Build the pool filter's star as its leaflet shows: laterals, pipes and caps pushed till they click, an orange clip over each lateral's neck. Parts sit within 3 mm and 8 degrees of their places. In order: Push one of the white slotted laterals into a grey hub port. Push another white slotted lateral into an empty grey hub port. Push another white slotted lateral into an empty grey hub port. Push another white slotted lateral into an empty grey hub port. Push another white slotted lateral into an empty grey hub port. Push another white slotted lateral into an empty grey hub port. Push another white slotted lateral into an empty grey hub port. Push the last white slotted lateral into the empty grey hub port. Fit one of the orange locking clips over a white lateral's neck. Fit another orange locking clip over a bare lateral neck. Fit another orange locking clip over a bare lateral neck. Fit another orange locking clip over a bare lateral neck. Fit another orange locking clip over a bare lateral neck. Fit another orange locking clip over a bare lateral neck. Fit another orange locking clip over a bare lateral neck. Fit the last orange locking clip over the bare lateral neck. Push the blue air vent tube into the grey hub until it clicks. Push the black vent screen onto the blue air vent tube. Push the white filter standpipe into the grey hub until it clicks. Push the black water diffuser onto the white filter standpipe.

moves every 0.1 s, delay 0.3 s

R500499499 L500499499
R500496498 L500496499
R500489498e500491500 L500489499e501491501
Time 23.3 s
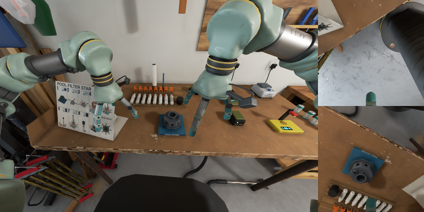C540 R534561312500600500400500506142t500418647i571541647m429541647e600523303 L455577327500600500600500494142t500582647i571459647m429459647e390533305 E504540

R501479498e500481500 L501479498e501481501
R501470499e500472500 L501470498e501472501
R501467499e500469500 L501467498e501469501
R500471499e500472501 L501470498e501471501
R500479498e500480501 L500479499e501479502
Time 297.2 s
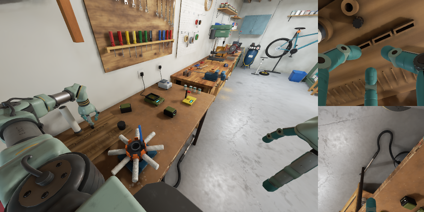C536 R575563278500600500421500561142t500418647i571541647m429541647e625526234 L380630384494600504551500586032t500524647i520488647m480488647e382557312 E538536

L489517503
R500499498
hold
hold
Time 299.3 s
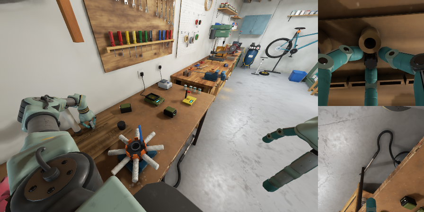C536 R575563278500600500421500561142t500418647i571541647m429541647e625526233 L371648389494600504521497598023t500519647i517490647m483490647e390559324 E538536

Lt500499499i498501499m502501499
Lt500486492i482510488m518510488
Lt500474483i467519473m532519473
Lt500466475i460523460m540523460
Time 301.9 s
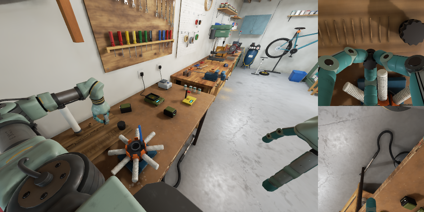C536 R575563278500600500421500561142t500418647i571541647m429541647e625526234 L417613368490599505520497598010t500512645i512493646m489493646e379556309 E538536

L571455465500500502500
L571456464
L571460464500500502500e556484553
L569465465e562478550
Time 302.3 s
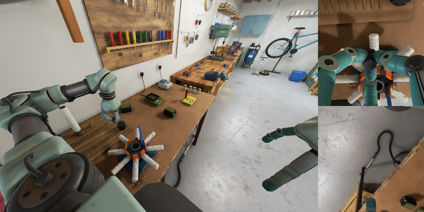C536 R575563278500600500421500561142t500418647i571541647m429541647e624526234 L438599358488599505520497598010t500512645i512493646m489493646e386554319 E538536

L563473468e558474542
L555482472e555477534
L539496478e541487523
L525507485e526496514
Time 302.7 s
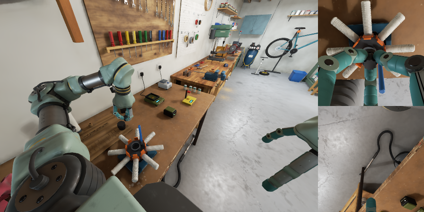C536 R574563278500600500421500561142t500418647i571541647m429541647e624526234 L459587348487599505520497598010t500512645i512493646m489493646e401550334 E538536

L512510492t500469478i461521461m537524461e513502507
hold
hold
hold
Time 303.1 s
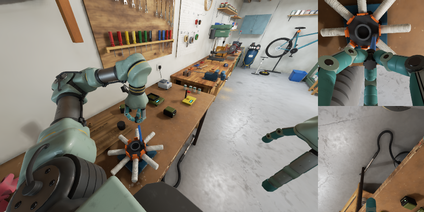C536 R574563278500600500421500561142t500418647i571541647m429541647e624526234 L473584342486599505520498598010t500512645i512493646m489493646e414545343 E538536

hold
hold
L500500498499500498500
L499503498497500495500
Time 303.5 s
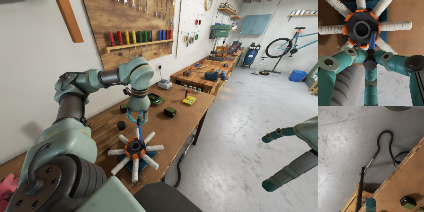C536 R574563278500600500421500561142t500418647i571541647m429541647e624526234 L474586341486599505520498598010t500512645i512493646m488493646e415545344 E538536

L498505498495500491500
L498506498496500491500
L498506498497500493500
L499506498
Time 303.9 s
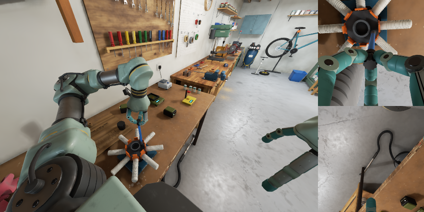C536 R574563278500600500421500561142t500418647i571541647m429541647e624526234 L474587341488599503520499598010t500512645i512493646m488493646e414546343 E538536

L501506498
L501507498
L501507498
L500507498
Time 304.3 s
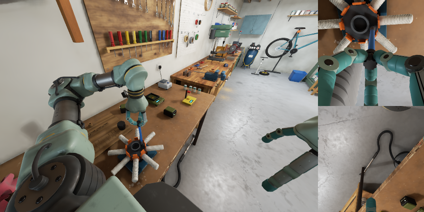C536 R574563278500600500421500561142t500418647i571541647m429541647e624526234 L474589341496600500520501598010t500512645i512493646m488493646e410549341 E538536

L500506498
L500504498
L500498498
hold
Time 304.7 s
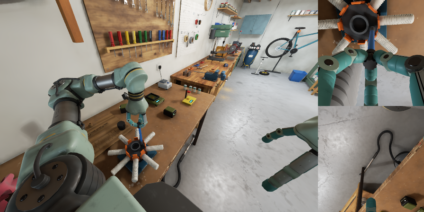C536 R574563278500600500421500561142t500418647i571541647m429541647e624526234 L474592341496600500520501598010t500512645i512493646m489493646e409550340 E538536

hold
hold
L500499498
hold
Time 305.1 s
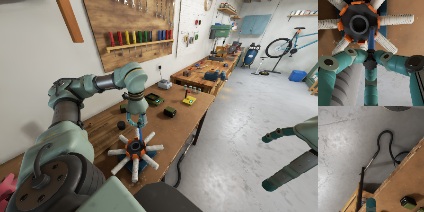C536 R574563278500600500421500561142t500418647i571541647m429541647e624526234 L474592341496600500520501598010t500512645i512493646m489493646e409550341 E538536

L500500498
L500503498
L500506498499500501500
L499509498
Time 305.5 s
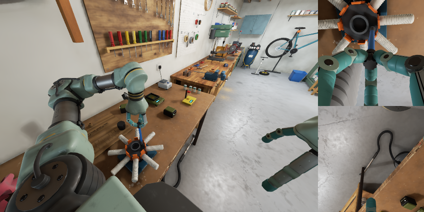C536 R574563278500600500421500561142t500418647i571541647m429541647e624526234 L474592341496600500520501598010t500512645i512493646m489493646e409550340 E538536

L499511498
L499511497
L499508497t500468477i462522463m538522463
L499504498
L500500498500500500500
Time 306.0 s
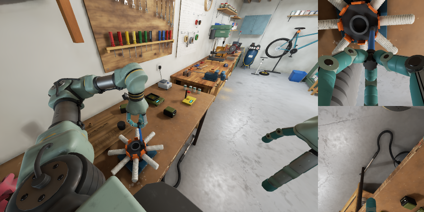C536 R574563278500600500421500561142t500418647i571541647m429541647e624526234 L474592341496600500520501598010t500512645i512493645m489494645e409550341 E538536

L500497499
L500496498
L500496498
L500496498
hold
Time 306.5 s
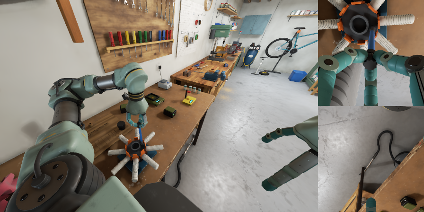C536 R574563278500600500421500561142t500418647i571541647m429541647e624526234 L474592341496600500520501598010t500512645i512493645m489493645e409550341 E538536

hold
L500498498
hold
hold
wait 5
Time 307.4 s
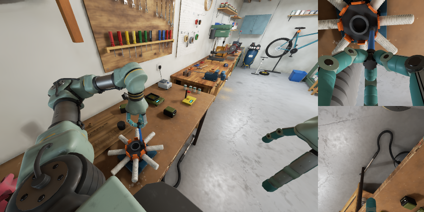C536 R574563278500600500421500561142t500418647i571541647m429541647e624526234 L474592341496600500520501598010t500512645i512493646m489493646e409550340 E538536

hold
Lt500480488i474515480m526516480
Lt500496499i495503498m505503498
Lt500501500i501500500m499500500
L500499498t500502500i502499500m498499500
Lt500503499i502499499m498499499
Lt500506499i505497499m495497499
Lt500508500i505497500m493496500
Lt500505501m495497501
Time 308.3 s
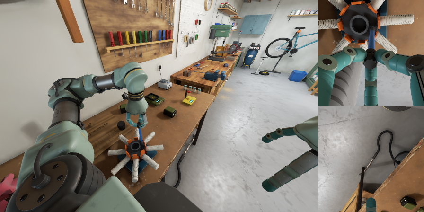C536 R574563278500600500421500561142t500418647i571541647m429541647e624526234 L474592341496600500520501598015t500515646i514492647m486492647e409550340 E538536

hold
hold
L500493499
L498481499t500501500
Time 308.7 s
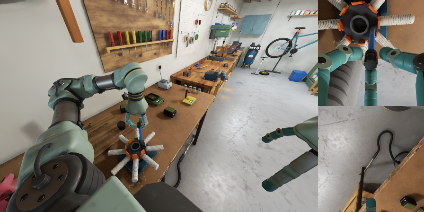C536 R574563278500600500421500561142t500418647i571541647m429541647e624526234 L474592341496600500520501598028t500522646i519490646m481489646e409550340 E538536

L489471500t500507500i506496500m494497500
L470470502t500515500i514492500m487493500
L449475504500501500500t500514500
L431483506
L420489506500502500500
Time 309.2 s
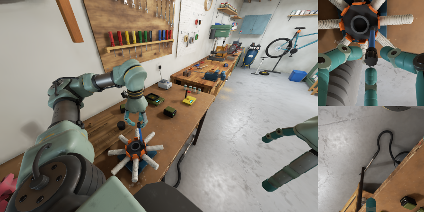C536 R574563278500600500421500561142t500418647i571541647m429541647e624526234 L473588341496600500520501598032t500524646i520489646m479488647e409549340 E538536

L416493505500502499500
Re500500500 L415495505500503499500e449515440
Re500500500 L415496506e453504435
L414496507500503500500e459489432
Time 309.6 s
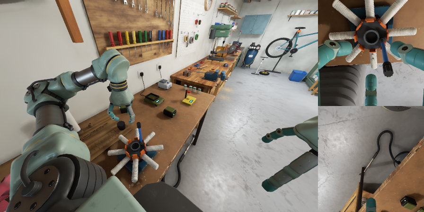C536 R574563278500600500421500561142t500418647i571541647m429541647e624526234 L456582343496600500521501598059t500538646i533481646m468481647e395550329 E538536

L413496509e465475432
L413496510500503501500e472467435
L414496513501502500500e481468446
L415497516501502500500e488474459
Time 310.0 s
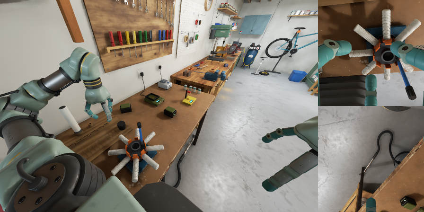C536 R575563278500600500421500561142t500418647i571541647m429541647e625526234 L431581345498600500523501597060t500538646i533481646m467481647e380553310 E538536

L416498519501502500500e494481474
L416500522501502500500
L417501525501503500500
L419502529
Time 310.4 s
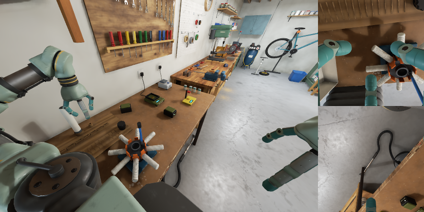C536 R575563278500600500421500561142t500418647i571541647m429541647e625526234 L405581349499600499526501597060t500538646i533481646m467481647e373544292 E538536

L423503534500502500500e511493528
L428505539500502500500e517496543
L438506543e523502556
L449510542
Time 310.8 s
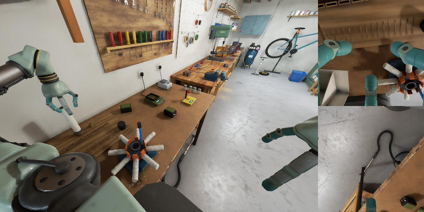C536 R575563278500600500421500561142t500418647i571541647m429541647e625526234 L380581357500600500528500596060t500538646i533481646m467481647e373539289 E538536

L465514535501501500500
L478517525
L489514514
hold
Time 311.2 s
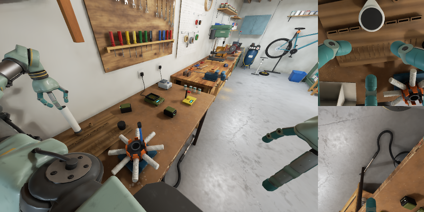C536 R575563278500600500421500561142t500418647i571541647m429541647e625526234 L360582369500600500530500595060t500538646i533481646m467481647e378538303 E538536

L499502500500500501500
hold
hold
hold
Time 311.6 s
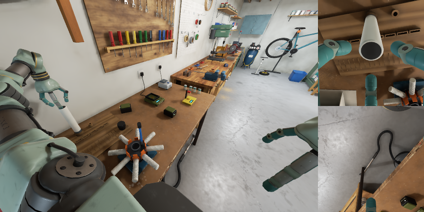C536 R575563278500600500421500561142t500418647i571541647m429541647e625526233 L354587375500600500530500595060t500538646i533481646m467481647e383541312 E538536

hold
hold
L501500498
L502500497
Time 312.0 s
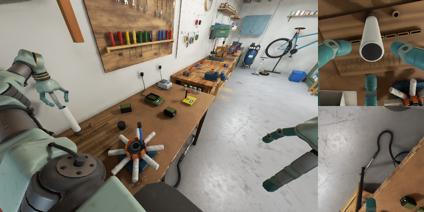C536 R575563278500600500421500561142t500418647i571541647m429541647e625526234 L354587376500600500530500595060t500538646i533481646m467481647e383541313 E538536

hold
hold
hold
hold
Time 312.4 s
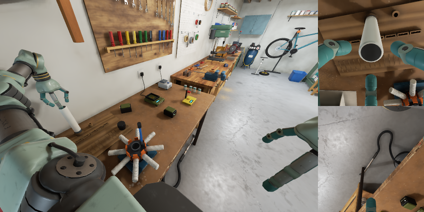C536 R575563278500600500421500561142t500418647i571541647m429541647e625526233 L354588376500600500530500595060t500538646i533481646m467481647e383541313 E538536

L500508498
L500518498
L500527498500501499500
L500531498
L500528498
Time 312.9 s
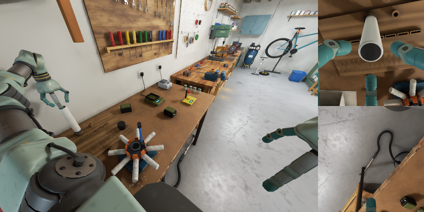C536 R575563278500600500421500561142t500418647i571541647m429541647e625526233 L354588376500600500530500595060t500538646i533481646m467481647e383541312 E538536

L501522498
L501513498
L501506498
hold
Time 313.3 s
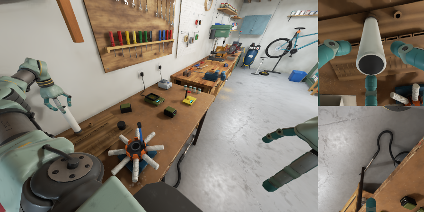C536 R575563278500600500421500561142t500418647i571541647m429541647e625526233 L354597376500600500531500595060t500538646i533481646m467481647e382545311 E538536

Lt500496500i497501500m504502500
Lt500488500i490505500m511506500
hold
Lt500488500i490506500m511506500
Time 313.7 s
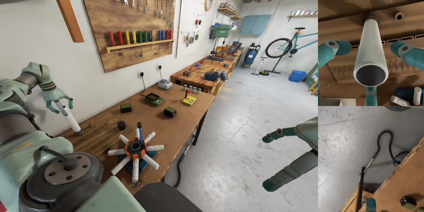C536 R575563278500600500421500561142t500418647i571541647m429541647e625526233 L354600376500600500531500595060t500538646i533481646m467481647e381546311 E538536

Lt500495500i491505500m505503499
Lt500501500i500501500m500500499
Lt500487494i485509492m518511491
Lt500475488i472516483m531518481
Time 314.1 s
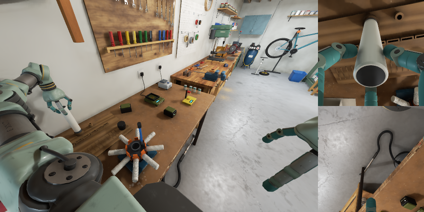C536 R575563278500600500421500561142t500418647i571541647m429541647e625526233 L354600376500600500531500595038t500526647i524486646m477486647e381546311 E538536

Lt500473486i470517480m532519479
Li470516481
Lt500475487
hold
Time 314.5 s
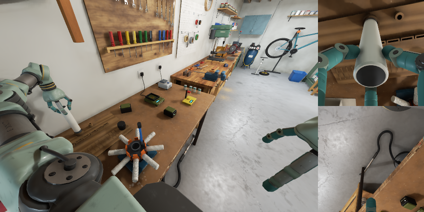C536 R575563278500600500421500561142t500418647i571541647m429541647e625526233 L354601376500600500531500595034t500525646i522488646m479488646e381546311 E538536

hold
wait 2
L500497498
hold
L500497497
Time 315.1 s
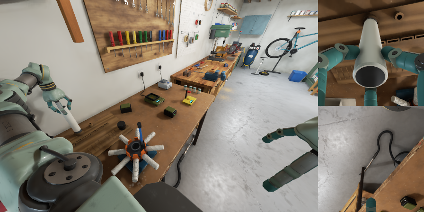C536 R575563278500600500421500561142t500418647i571541647m429541647e625526233 L354601376500600500531500595033t500524646i522487646m479487646e381546311 E538536

L500498497
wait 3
R500497498 L500495498
R500490498e499491502 L500489498e501494502
R500481498e499482502 L501480498e501485502
R501472498e499474502 L501472498e501476502
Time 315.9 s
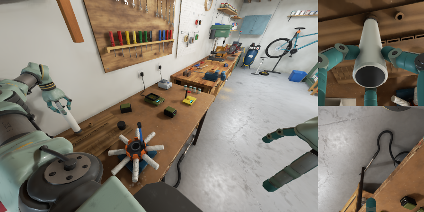C536 R575563278500600500421500561142t500418647i571541647m429541647e625526233 L354600376501600500531500595033t500524646i522487646m479487646e381546311 E538536

R501471498e500472502 L500470498e501472503
R501476498e500477502 L500475498t500472485i466518477m534522475e502477503
Lt500468481i462520471m538524469
Lt500467479i460522468m540525466
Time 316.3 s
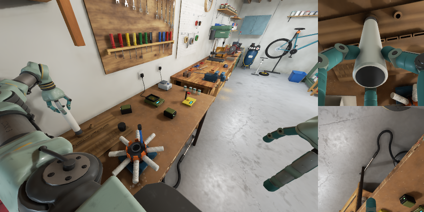C536 R575562278500600500421500561142t500418647i571541647m429541647e625526233 L354600375501600500531500595033t500524646i522487646m479487646e381547310 E538536

hold
L501497498t500467480i461522469
hold
hold
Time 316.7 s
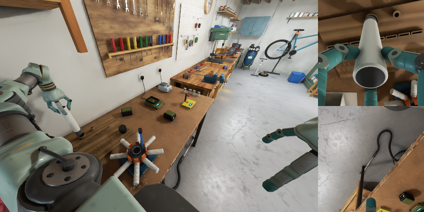C536 R575563278500600500421500561142t500418647i571541647m429541647e625526234 L353601376500600500531500595032t500523645i521487645m479487646e381547311 E538536

hold
L505491489
R500499498 L512485480
L525480467
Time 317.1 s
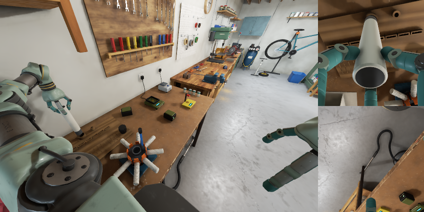C536 R575563278500600500421500561142t500418647i571541647m429541647e625526233 L354600376500600500531500595032t500523645i521487645m479487646e381546311 E538536

L537479456
L551479450e478491443
L562480449
L571480453
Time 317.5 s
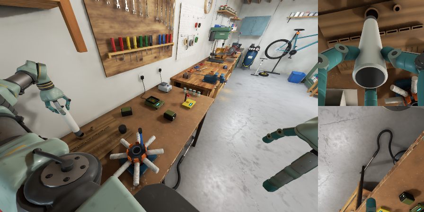C536 R575563278500600500421500561142t500418647i571541647m429541647e625526233 L357597370500600500531500595032t500523645i521487645m479487646e378544304 E538536

L576480458
L579480463e496500484
L581480468e499504498
L583480471e502506511
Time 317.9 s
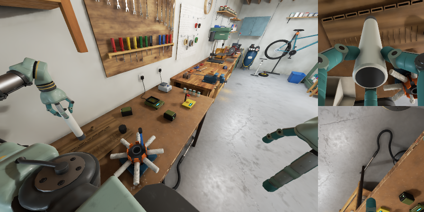C536 R575563278500600500421500561142t500418647i571541647m429541647e625526234 L375591357500600501531500595032t500523645i521487645m479487646e372541288 E538536

L584480474e505507523
L585481477500499500500e509506535
L585482480e514510548
L586483482
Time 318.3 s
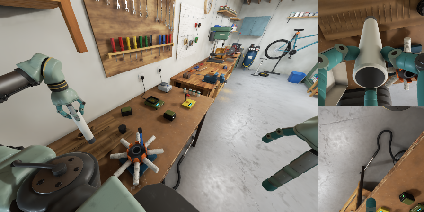C536 R575563278500600500421500561142t500418647i571541647m429541647e625526234 L399586348500600500531500595032t500523645i521487645m479487646e371541284 E538536

L586484484
L587486485
L587488486
L584491486
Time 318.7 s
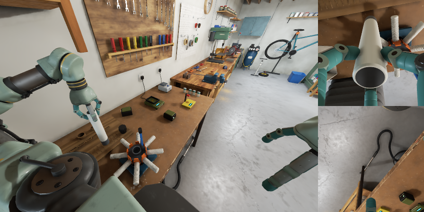C536 R575563278500600500421500561142t500418647i571541647m429541647e625526234 L425581343499600501530500595032t500523645i521487645m479487646e374544296 E538536

Re500501501 L580494486e571524582
L567501487e561517562
L552508489e546510542
L532515491e526507522
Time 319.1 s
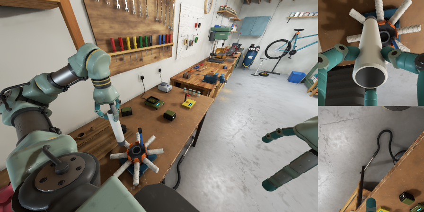C536 R575563278500600500421500561142t500418647i571541647m429541647e624526234 L450578339499600500530500595032t500523645i521487645m479487646e387549320 E538536

L516520494
L506517496
hold
hold
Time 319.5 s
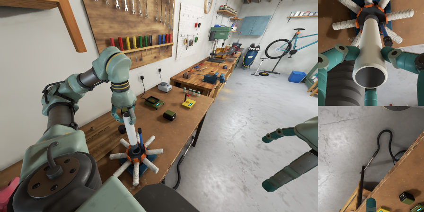C536 R574563278500600500421500561142t500418647i571541647m429541647e624526234 L465581336499600500530500595032t500523645i521487645m479487646e403554336 E538536

hold
L501499498
hold
hold
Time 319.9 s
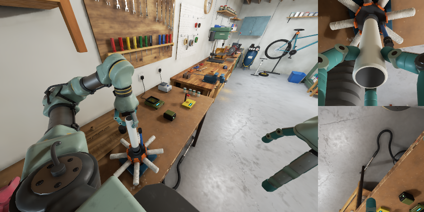C536 R574563278500600500421500561142t500418647i571541647m429541647e624526234 L466585336500600500530500595032t500523645i521487645m479487646e403555337 E538536

L499501498499500499500
L499503498
L499505499498500498500
L499506498
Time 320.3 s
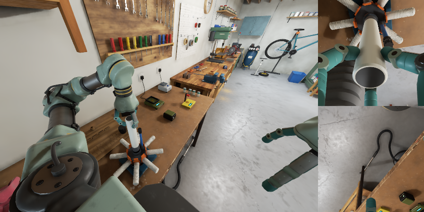C536 R574563278500600500421500561142t500418647i571541647m429541647e624526234 L466585336500600500530500595032t500523645i521487645m479487646e403555336 E538536

L500506498
L500506498
L500506498
L500507498
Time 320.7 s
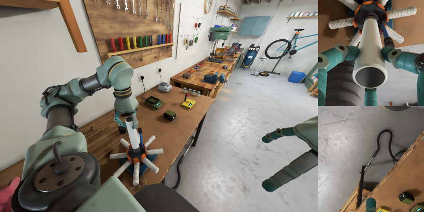C536 R574563278500600500421500561142t500418647i571541647m429541647e624526234 L466587336501600498530501595032t500523645i521487645m479487646e402556335 E538536

L500498498
hold
hold
hold
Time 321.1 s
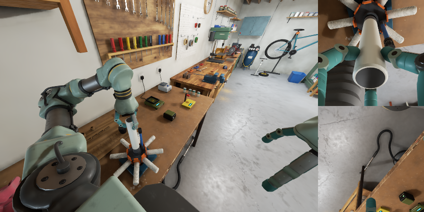C536 R574563278500600500421500561142t500418647i571541647m429541647e624526234 L466588336502600498530501595032t500523645i521487645m479487646e401556335 E538536

hold
hold
L500493498
L500489498
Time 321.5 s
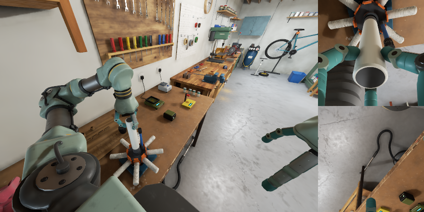C536 R574563278500600500421500561142t500418647i571541647m429541647e624526234 L466587336502600498530502595032t500523645i521487645m479487646e401556335 E538536

L500491499
L500495498
L500499498
hold
